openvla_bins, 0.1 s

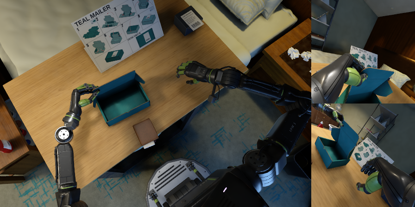R 127 -112 1012, -33 13 93, -81 -54 -21, 37, tips 15 22 125, 21 73 126, 4 74 125, -13 74 122, -28 76 109. L -249 -58 946, 76 -45 48, 48 88 7, 0, tips 16 -40 123, 20 -52 125, 4 -53 124, -12 -52 120, -28 -51 109. Base. Camera 1125, 1 -30 -95

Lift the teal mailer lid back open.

111 134 131 117 134 131 82 128 121 130 128 130 129 128 128 129 128 128 128 128 128 128 125 125 130 128 128 128 0 128 128 128 128 128 128 128 128 128 128 128 128 127 128 128 128 128 128
